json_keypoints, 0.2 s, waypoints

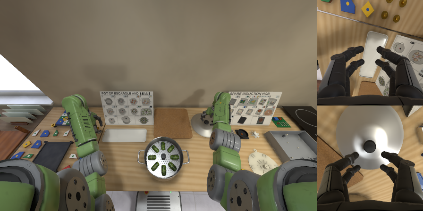R 572 -395 101, -1 1 -100, -60 -80 0, 52, tips 18 -34 147, 18 34 147, -18 34 146, -18 -34 146. L 453 406 191, 0 0 -100, 98 21 0, 29, tips 19 22 146, 18 -23 146, -18 -22 146, -18 22 146. Base. Head 0 49. Camera 112 0 825, 65 0 -76, 0 -100 0
{"right": {"points": [572.5, -395.3, 220.8, 593.4, -365.7, 100.8, 550.5, -423.6, 100.7], "thumb": [18.5, -34.1, 146.9], "index": [18.4, 34.0, 146.8], "middle": [-18.4, 33.6, 146.4], "ring": [-18.4, -33.8, 146.3]}, "left": {"points": [452.7, 405.9, 310.8, 476.9, 410.8, 190.9, 429.1, 400.7, 190.8], "thumb": [18.6, 22.3, 146.5], "index": [18.4, -22.5, 146.4], "middle": [-18.4, -22.0, 146.1], "ring": [-18.4, 22.0, 146.3]}, "base": [0.0, 0.0, 0.000], "head": [0.001, 0.861]}

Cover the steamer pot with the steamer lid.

{"right": {"points": [578.8, -398.1, 179.3, 599.4, -368.8, 59.2, 556.3, -427.0, 59.5], "thumb": [18.5, -34.3, 146.9], "index": [18.4, 34.3, 146.8], "middle": [-18.4, 34.4, 146.5], "ring": [-18.4, -34.2, 146.3]}, "left": {"points": [453.2, 405.8, 310.8, 476.8, 410.3, 190.8, 429.3, 400.8, 190.9], "thumb": [18.5, 21.4, 146.4], "index": [18.4, -22.3, 146.3], "middle": [-18.4, -21.7, 146.0], "ring": [-18.4, 21.2, 146.3]}, "base": [-0.7, 0.5, 0.000], "head": [-0.002, 0.861]}
